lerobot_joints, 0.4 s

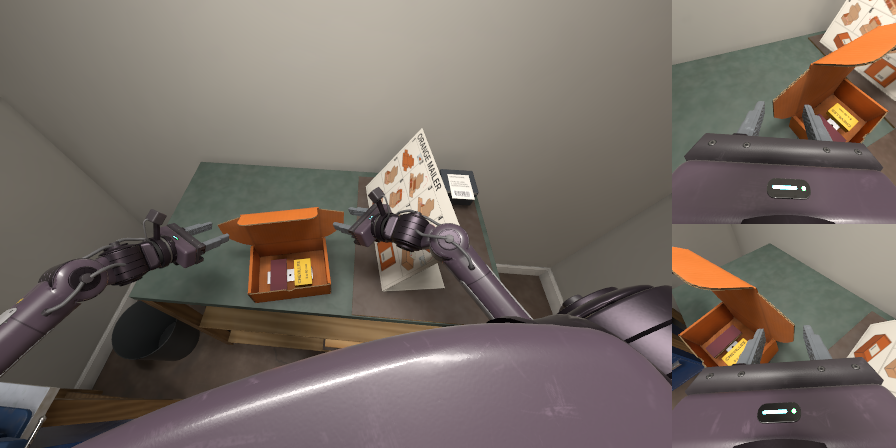R joints -14 27 -3 113 -36 -26 28, 504 -156 201, 70 46 -54, 55 -84 0, 55. L joints 25 60 -48 96 -27 6 49, 555 184 202, 54 -65 -54, -77 -64 0, 55. Torso joints 942. Base. Head -16 56. Camera 120 -19 781, 54 -15 -83, -27 -96 0
{"right_j1.pos": -14.0, "right_j2.pos": 26.9, "right_j3.pos": -3.1, "right_j4.pos": 113.2, "right_j5.pos": -35.7, "right_j6.pos": -25.8, "right_j7.pos": 28.3, "right_grip.pos": 50, "left_j1.pos": 24.8, "left_j2.pos": 59.8, "left_j3.pos": -47.6, "left_j4.pos": 96.4, "left_j5.pos": -26.7, "left_j6.pos": 5.6, "left_j7.pos": 49.5, "left_grip.pos": 50, "t1.pos": 942.5, "forward.pos": 0.0, "left.pos": 0.0, "turn_left.pos": 0.0, "pan.pos": -15.9, "tilt.pos": 56.0}

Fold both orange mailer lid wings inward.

{"right_j1.pos": -10.1, "right_j2.pos": 22.3, "right_j3.pos": -9.5, "right_j4.pos": 107.7, "right_j5.pos": -28.5, "right_j6.pos": -27.9, "right_j7.pos": 22.4, "right_grip.pos": 50, "left_j1.pos": 25.6, "left_j2.pos": 52.9, "left_j3.pos": -49.7, "left_j4.pos": 93.5, "left_j5.pos": -25.1, "left_j6.pos": 0.6, "left_j7.pos": 47.2, "left_grip.pos": 50, "t1.pos": 942.5, "forward.pos": 0.0, "left.pos": 0.1, "turn_left.pos": 0.0, "pan.pos": -15.9, "tilt.pos": 56.1}
